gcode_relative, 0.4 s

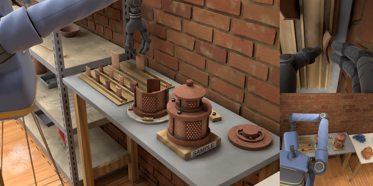R 678 267 121, 5 2 -100, 92 39 6, 20, tips 0 -22 177, 15 21 179, -15 20 178. Base. Camera 331 -1576 826, 16 88 -45, 98 -20 -3

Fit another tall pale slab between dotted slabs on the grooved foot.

G91 G1 X0.5 Y-0.1 Z-16.0
